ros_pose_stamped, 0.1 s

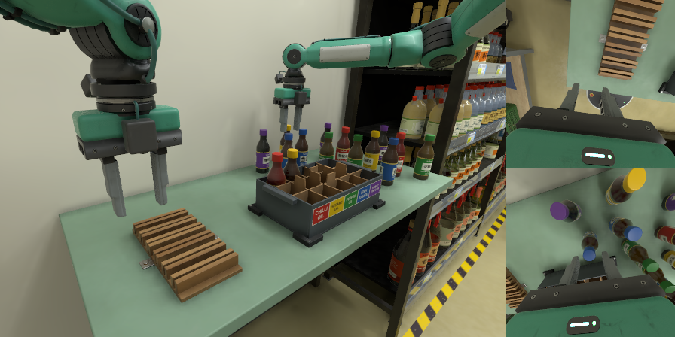R 661 -186 173, 1 1 -100, 0 -100 -1, 44. L 367 341 182, 0 0 -100, 8 -100 0, 44. Base. Camera 7 407 353, 77 -53 -35, -56 -83 2
right_pose: {position: {x: 0.6614, y: -0.1857, z: 0.1728}, orientation: {x: -1.000, y: 0.000, z: -0.004, w: 0.005}}
right_gripper: {position: 0.0439}
left_pose: {position: {x: 0.3668, y: 0.3407, z: 0.1819}, orientation: {x: 0.999, y: 0.038, z: -0.002, w: 0.002}}
left_gripper: {position: 0.0439}
base: {forward: 0.0000, left: 0.0000, turn_left: 0.000}

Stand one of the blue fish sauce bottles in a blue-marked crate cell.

right_pose: {position: {x: 0.6613, y: -0.1834, z: 0.1499}, orientation: {x: -1.000, y: -0.001, z: -0.003, w: 0.004}}
left_pose: {position: {x: 0.3673, y: 0.3407, z: 0.1817}, orientation: {x: 0.999, y: 0.038, z: -0.002, w: 0.001}}
